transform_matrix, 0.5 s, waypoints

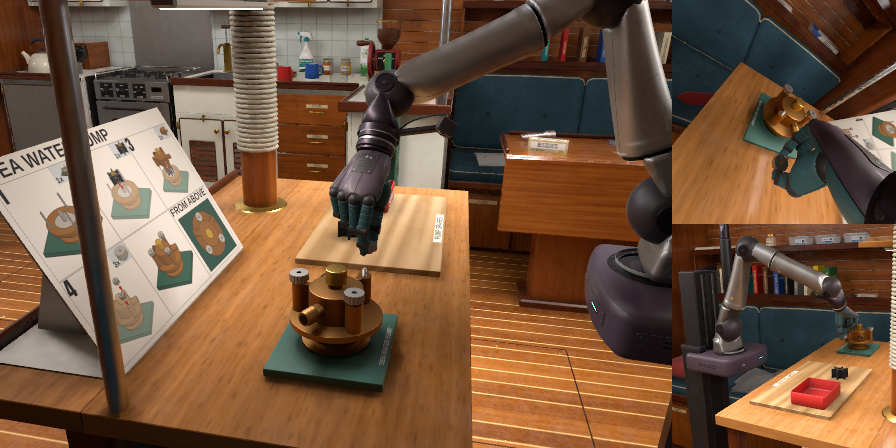R 507 195 101, 0 0 -100, 16 99 0, 9, tips 15 30 124, 15 63 125, 7 45 63, -10 43 56, -22 42 51. Base. Camera 342 964 432, 25 -90 -36, -96 -27 1
matrix: -0.987 0.163 -0.005 0.507 0.163 0.987 0.004 0.195 0.005 0.003 -1.000 0.101; gripper: 0.009; thumb: 0.015 0.030 0.124; index: 0.015 0.063 0.125; middle: 0.007 0.045 0.063; ring: -0.010 0.043 0.056; little: -0.022 0.042 0.051
base: 0.000 0.000 0.000

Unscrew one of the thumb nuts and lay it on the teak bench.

matrix: -0.916 0.401 0.003 0.509 0.401 0.916 -0.002 0.185 -0.003 -0.001 -1.000 0.032; gripper: 0.000; thumb: 0.018 0.044 0.120; index: 0.017 0.051 0.122; ring: -0.011 0.043 0.056
